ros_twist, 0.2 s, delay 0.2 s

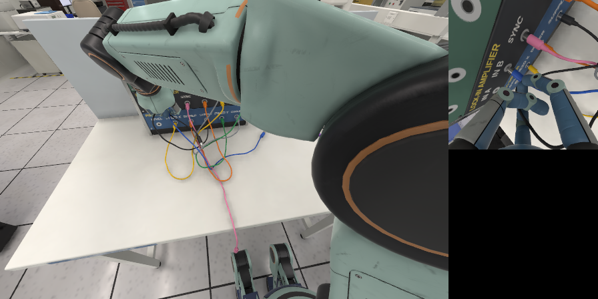R 530 315 998, 57 0 -82, -82 0 -57, 13, tips 0 29 108, 7 2 145, -6 2 144. Base. Head -9 49. Camera 96 198 1276, 65 -10 -75, -15 -99 0

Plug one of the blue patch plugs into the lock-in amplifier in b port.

twist: {linear: {x: 0.012, y: 0.001, z: 0.007}, angular: {x: 0.00, y: 0.00, z: 0.00}}
gripper: {position: 0.019}
thumb: {thumb_x: 0.000, thumb_y: 0.000, thumb_z: 0.000}
index: {index_x: 0.000, index_y: 0.000, index_z: 0.000}
middle: {middle_x: 0.000, middle_y: 0.000, middle_z: 0.000}
cmd_vel: {linear: {x: 0.000, y: 0.000}, angular: {z: 0.00}}
head: {pan: 0.00, tilt: 0.00}
